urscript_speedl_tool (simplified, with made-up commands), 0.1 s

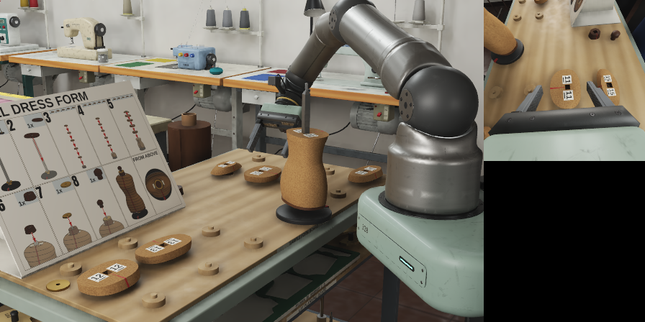R 62 408 1532, -39 71 -59, -83 0 55, 88. Base. Camera 492, 0 27 96, 100 1 0

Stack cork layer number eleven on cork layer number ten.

speedl(in_tool([-0.002, 0.000, 0.027, 0.00, 0.00, 0.00]), a=5)
rq_move(51)
set_base([0.000, 0.000, 0.00])
